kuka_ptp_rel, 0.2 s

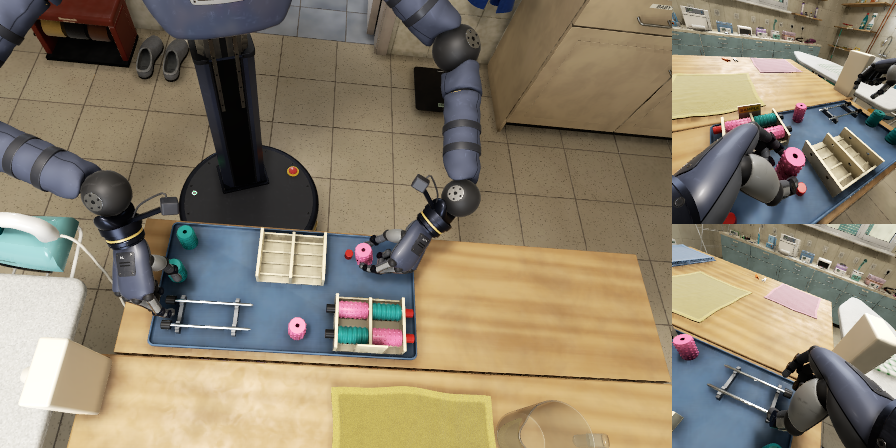R joints 47 56 -69 110 28 -57 91, 553 -220 111, 12 32 -94, 94 -34 0, 32, tips 15 14 124, 15 79 125, 6 44 74, -10 40 66, -21 39 60. L joints 47 41 -62 67 117 -51 -19, 568 165 78, -36 -60 -72, -87 48 3, 18, tips 15 -24 124, 15 -70 125, 6 -44 72, -10 -40 64, -21 -39 57. Torso joints 827. Camera 856 -84 937, -39 22 -89, 31 95 10

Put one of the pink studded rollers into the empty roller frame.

R: PTP_REL {A1 -0.01, A2 0.05, A3 0.01, A4 0.12, A5 -0.03, A6 -0.05, A7 0.05}
R: GRIP(32.4)
L: PTP_REL {A1 5.98, A2 4.48, A3 -9.51, A4 16.24, A5 -18.70, A6 9.03, A7 21.61}
L: GRIP(2.3)
L: SET_thumb({thumb_x 0.3, thumb_y -2.4, thumb_z -0.3})
L: SET_index({index_x -0.1, index_y 1.3, index_z -0.4})
L: SET_middle({middle_x 0.1, middle_y 0.1, middle_z -2.7})
L: SET_ring({ring_x 0.0, ring_y 0.1, ring_z -1.2})
L: SET_little({little_x 0.5, little_y -0.1, little_z -1.7})
